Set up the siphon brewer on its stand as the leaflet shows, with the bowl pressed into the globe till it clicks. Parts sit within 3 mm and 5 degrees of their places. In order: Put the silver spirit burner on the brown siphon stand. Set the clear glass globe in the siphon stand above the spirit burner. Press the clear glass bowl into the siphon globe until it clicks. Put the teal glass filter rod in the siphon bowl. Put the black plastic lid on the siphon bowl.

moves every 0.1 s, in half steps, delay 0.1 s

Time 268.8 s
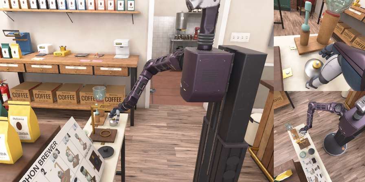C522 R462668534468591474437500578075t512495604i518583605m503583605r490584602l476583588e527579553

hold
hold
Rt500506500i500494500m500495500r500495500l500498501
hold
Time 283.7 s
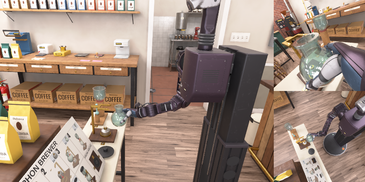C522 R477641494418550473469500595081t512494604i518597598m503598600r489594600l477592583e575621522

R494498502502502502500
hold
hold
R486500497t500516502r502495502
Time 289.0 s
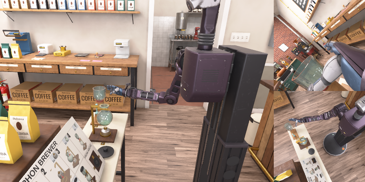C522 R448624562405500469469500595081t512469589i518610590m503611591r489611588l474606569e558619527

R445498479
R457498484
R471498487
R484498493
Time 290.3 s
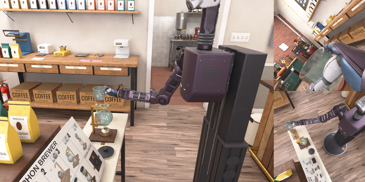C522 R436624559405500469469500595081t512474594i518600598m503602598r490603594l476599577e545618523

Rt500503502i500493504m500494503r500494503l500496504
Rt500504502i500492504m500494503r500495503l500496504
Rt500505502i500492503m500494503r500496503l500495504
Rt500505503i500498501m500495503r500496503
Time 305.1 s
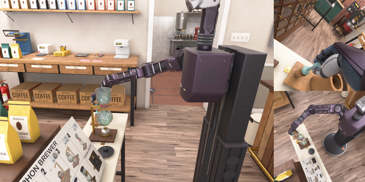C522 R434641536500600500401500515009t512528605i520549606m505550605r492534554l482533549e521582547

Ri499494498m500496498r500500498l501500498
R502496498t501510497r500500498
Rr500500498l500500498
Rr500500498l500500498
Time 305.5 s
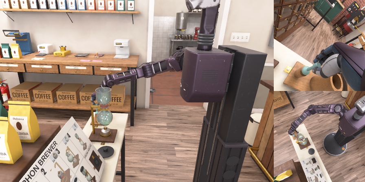C522 R434641536500600500401500515009t512528604i521548606m506550605r492534552l483533547e521582547

Rt502511497m499495498r500500498
Rr500500498l500500498
hold
R502488498
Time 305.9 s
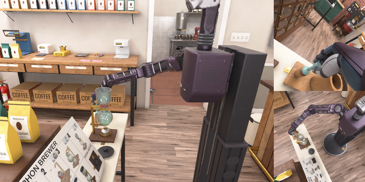C522 R434640536500600500401500515008t513528605i521548606m505550605r492534549l482533544e521582547

R502472498t501510497i498493498r500501499l500501499
R502446498e501472516
R502422498
R504404494
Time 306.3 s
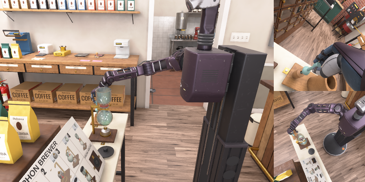C522 R434633536500600501401500515008t513528605i520548606m505550605r492534548l482534543e522579549

R506396490500496500500t502511496r500501499l500501500
R509392486t502512496i498492497m500494498
R509392482500494498500t502513496
R511392479498494498500r499501499
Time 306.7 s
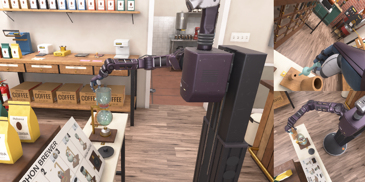C522 R435611535500600501401499513008t513528604i520548606m505549605r492535547l482535543e523571553

R511392479500494500500
R513392479500494500500e496450508
R513392477500494500500e492438506
R515396471500492500500e492432504
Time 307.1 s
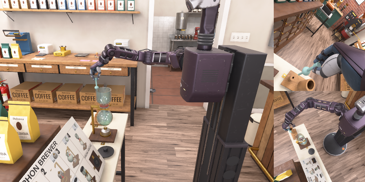C522 R437589531500600500400500508008t513528604i520548606m505549605r491536547l482535543e521563554

R520400461500492500500
R529410447500494498500
R535424434500494498500
R542438422500492500500e504420498
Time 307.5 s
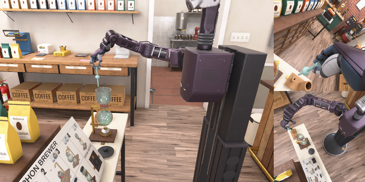C522 R442570522500600501400500503008t513528604i520548606m505549605r491536547l482535543e519551554

R548452412e506426496
R550470414498494500500e500442490
R544486418498494498500e498458490
R533516438e500468492
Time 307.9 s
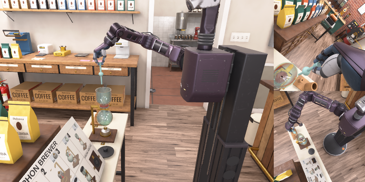C522 R450562507499600501400499499008t513528604i520548606m505549605r491536547l482535543e520537553

R520552461500496500500e504484498
R509580480500498500500e506498504
R504592494e502518506
R502580498
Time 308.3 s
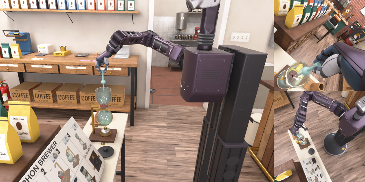C522 R454573498500600500400500497008t513528604i520548606m505549605r491536547l482535543e520532552

R502560498t501512496
R502534498
R502514498
hold
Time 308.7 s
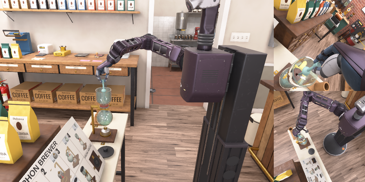C522 R454584498500600500400500497008t513528604i520548606m505549605r491536547l482535543e519537553

hold
R502508496500500504500
R504516496500500508500
R504520496
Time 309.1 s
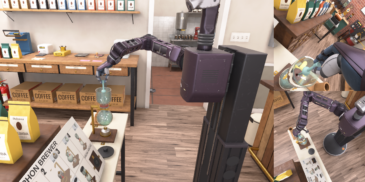C522 R454586498498600500400498497008t513528604i520548606m505549605r491536547l482535543e519538553

R502522498
R502524496
R502526498
R502532498
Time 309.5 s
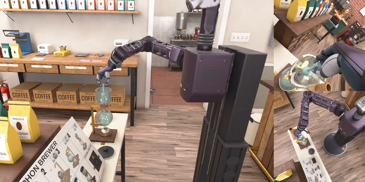C522 R455590498497600500400497497008t513528604i520548606m505549605r491536547l482535543e519540553

R500536498
R502540496
R502538498
R502530498e498510500
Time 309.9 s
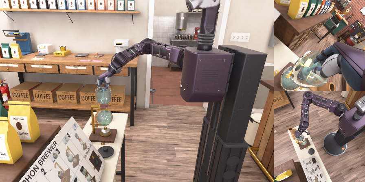C522 R455599498497600500400497497008t513528604i520548606m505549605r491536547l482535543e519544553

R502520498e498504498
R502512498e500500500
R502506498
hold
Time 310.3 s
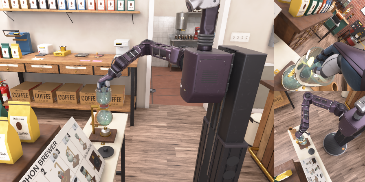C522 R455603498497600500400497497008t513528604i520548606m505549605r491536547l482535543e518545553

hold
hold
Rt500506499i499496499m500497499
R504500498t500501500i500499500m500499500
Rt500498500i500502500m500502500
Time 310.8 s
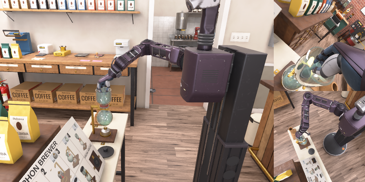C522 R455603498497600500400497497009t513528605i520548606m504549605r491536547l482535543e518545553

R504500498t500496500i500504500m500504500
Rt500493499i500510499m500508499r500500501l500500501
R502496498t500495500i500510499m500508500r501497503l500500503
R502482498t500498500i500506499m501504500r500498505l500499503
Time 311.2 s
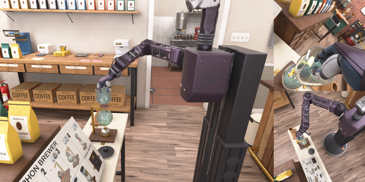C522 R455603498497600500400497497020t512522604i520555606m504556605r491536548l481535544e518545553

R502464496i500501500m501500500r500499503l501498505
R502444490i500498500r500500502l501498503
R505436480500498500500t500499500i500499500m500500499r500500502l501499502
R508448450500496500500m500501500l500500502
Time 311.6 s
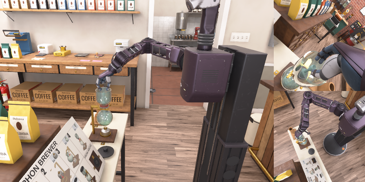C522 R455595497497600500400496497024t512521605i520558605m505558605r492534552l482533548e519543553

R512472424500494500500t500498500i500502500m500502500r500500502
R512502410500494498500r500500502e452488454
R512530416500494498500t500498500i500502500m500502500e450502448
R511562434500494498500r500500501e460522460
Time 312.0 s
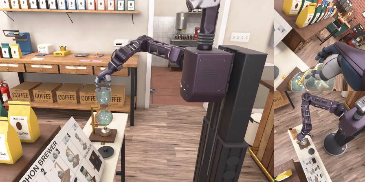C522 R457591482497600500400497493027t512520605i520559605m505559605r492534554l482533550e512539547

R510588454500492500500t500498500i500502500m500502500r500500501e469542470
R508600468500492500500e475550475
R505602472500494500500t500498500i500502500m500502500
R505604470500494498500
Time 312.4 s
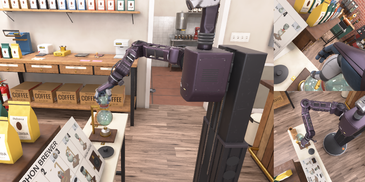C522 R459609473498600500401498488031t512518605i520561605m505561605r492534555l482533550e505546539

R505604470500494500500t500498500i500502500m500502500
R505602470500494500500
R507602472500494500500t500497500i500502500m500502500e488560465
R507602472500494500500
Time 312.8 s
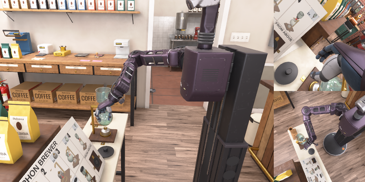C522 R460631467499600500401499484035t512516605i520563605m505564605r492534555l482533550e501560532

R507602470500492500500i500502500m500502500
R505596472500494500500t501499500
R505586476500494500500t501499500e502554464
R505566480e501540470
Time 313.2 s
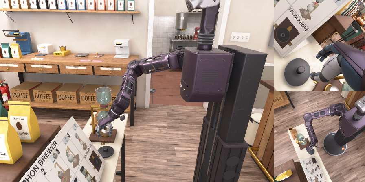C522 R461652461500600500402500479039t512514605i520565605m506566605r492534555l482533550e500573524

R503542486500498500500t500499500
R502522492
hold
hold
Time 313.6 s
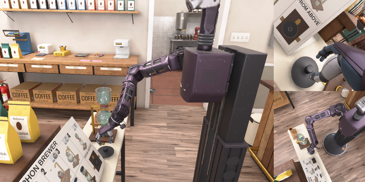C522 R461660459501600500403501478040t513513605i520565605m506566605r492534555l482533550e500579519

hold
R500508500
R500522500
R502536498
R502542498500498502500
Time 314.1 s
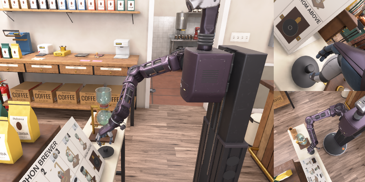C522 R461662460500600500402500478040t513513605i520565605m506566605r492534555l482533550e501581519

R502536498
R502526500500500500500
R500514498
hold
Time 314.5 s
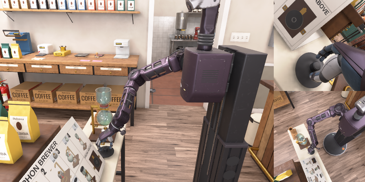C522 R461670460500600500403500477040t513513605i520565605m506566605r492534555l482533550e502586517

hold
R502498500t500505500i500495500m500495500
hold
Rt500505500i500495500m500495500
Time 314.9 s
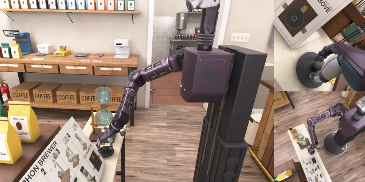C522 R461670459500600500403500477038t513514605i520564605m505565605r492534555l482533550e502586516

Rt500505500i500495500m500495500
Rt500504500i500495500m500495500
Rt500504500i500495500m500495500
Rt500505500i500495500m500495500
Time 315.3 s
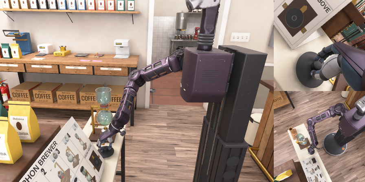C522 R461670460500600500403500477025t513520605i520557605m505558605r492534555l482533550e502586516

Rt500505500i500495500m500495500
Rt500501500i499500500m500499500
Rt500507498i499498499m500498499r500500499l501500499
Rt501513496i499495498m499495497r500500498l501500498
Rt501516495i499493498m499493497r500500497
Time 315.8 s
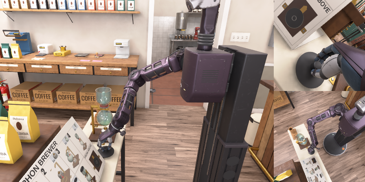C522 R461670460500600500403500477020t513522605i520554605m506554606r492534555l482533550e502586516

Rt501514496i499493498l500500498
R502496498t501514496i499492498m500492498r500500498l500500498
R502482498m500492497r500500498e494484504
R502462500r500500498l501500498e489472512
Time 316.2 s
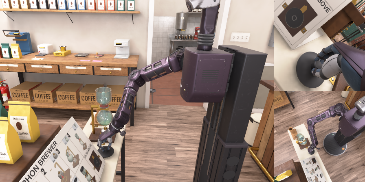C522 R461670460500600500403500477017t513524604i520554605m505554605r492534552l482533547e502586517

R508436504500502502500e491458528
R514414511r500500498l500500498
R517402517500504502500
R521398521500504502500
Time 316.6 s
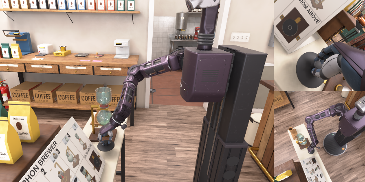C522 R462658461499600500402499478017t513524604i520553605m505554605r492533550l482533545e501578522

R525398523500506502500r500501499l500501499e504438546
R525394523500506502500e504434540
R523396521502506500500
R523396521502504500500r500501499l500501499
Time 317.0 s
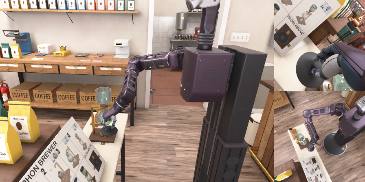C522 R466637466497600499402497482017t513524604i520553605m505554605r492534549l482534544e502566532

R525396523500504502500
R525396523500506502500e518434535
R525396521500506502500
R523396521500506502500t500515496r499501499e521394521
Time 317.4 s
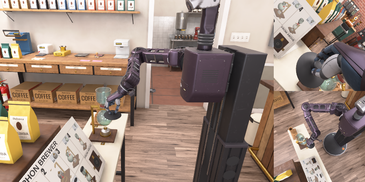C522 R471615471495600499401495486017t513524604i520553605m505554605r492535548l482535543e505554540

R517396527502506502500e529376519
R508398532502506502500e541400522
R488412545500506500500e552446537
R465428558500506502500e554476543
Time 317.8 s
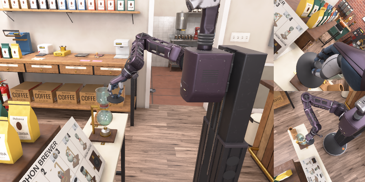C522 R474594477493600500401493490017t512524605i520553605m505554605r491536547l482535543e511533544

R441454567500506502500e544494536
R429476567500506502500e531512530
R429494561500506502500
R439506551
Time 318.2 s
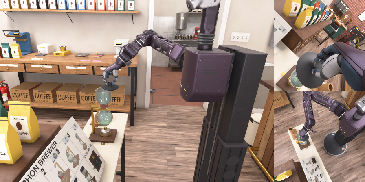C522 R464584490493600499400493494017t512524605i520553605m505554605r491536547l482535543e520531552

R462520532502504502500
R483528515
R496520502
R500508498500500502500
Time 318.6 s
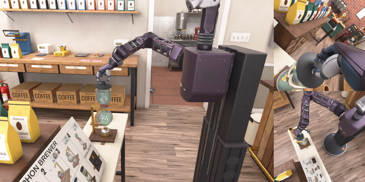C522 R455587498492600500400492496017t512524605i520553605m505554605r491536547l482535543e521535553

Rt502515495
R504498498
hold
R502504496
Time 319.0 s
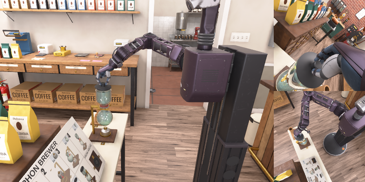C522 R455589498491600500400491496017t512524604i520553605m505554605r491536547l482535543e521535554

R502510496498500502500
R504512496
R504508498
R504504498500500496500
